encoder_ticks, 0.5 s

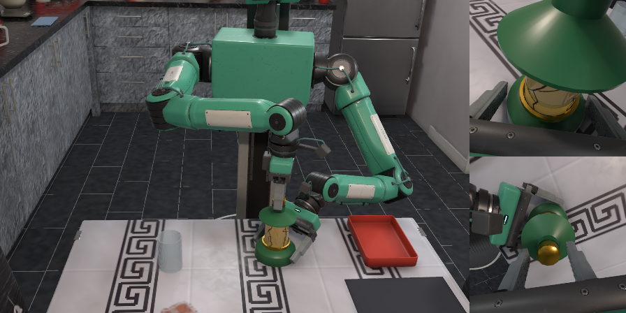R joints 88 -1 -76 63 -99 102 157, 655 94 165, 0 -1 -100, 100 -7 0, 52. L joints 28 30 -38 110 -147 51 11, 655 94 21, 70 -52 -49, -59 -80 0, 110. Torso joints 509. Base. Camera 1687 105 779, -89 -10 -44, -13 99 2
3049,2032,1187,2766,921,3208,3836,52,2370,2395,1616,3296,375,2624,2176,110,509,0,0,2048

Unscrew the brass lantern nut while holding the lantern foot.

3049,2032,1187,2767,922,3209,3834,12,2370,2395,1617,3296,377,2624,2176,91,509,0,0,2048
